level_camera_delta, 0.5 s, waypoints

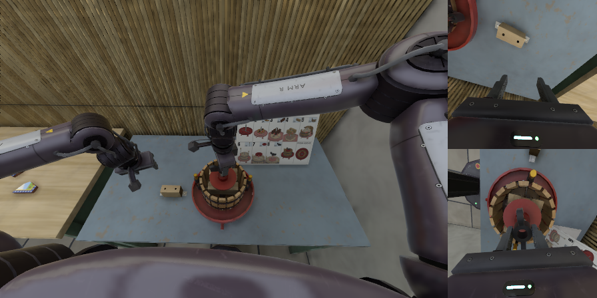R -2 473 290, 1 100 0, -28 0 96, 37. L -305 510 305, -11 94 32, -95 0 -33, 62. Base. Camera 733, 0 78 62, 100 0 0

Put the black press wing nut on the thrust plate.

R500514500499501500463 L500500500500500500500 B500500500
